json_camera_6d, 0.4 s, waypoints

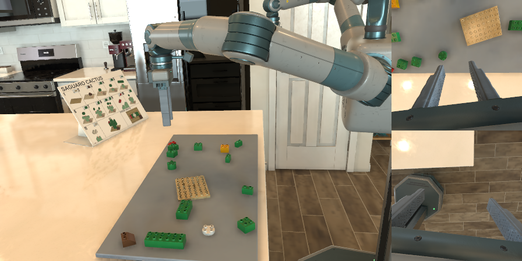R 376 -346 1608, 7 94 34, 36 -35 87, 128. L -90 -36 1046, 7 93 35, -4 35 -93, 49. Base. Camera 537, -7 -94 -35
{"right": {"position": [0.376, -0.346, 1.608], "rotation": [-0.931, -0.059, 0.359, 0.356, -0.345, 0.868], "gripper": 0.128}, "left": {"position": [-0.090, -0.036, 1.046], "rotation": [0.997, -0.052, -0.060, -0.038, 0.353, -0.935], "gripper": 0.049}, "base": [0.000, 0.000, 0.000]}

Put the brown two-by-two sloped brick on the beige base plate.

{"right": {"position": [0.376, -0.346, 1.608], "rotation": [-0.931, -0.058, 0.359, 0.356, -0.347, 0.868], "gripper": 0.128}, "left": {"position": [-0.125, 0.078, 0.919], "rotation": [0.990, -0.111, 0.090, 0.123, 0.334, -0.934], "gripper": 0.049}, "base": [0.000, 0.000, 0.000]}
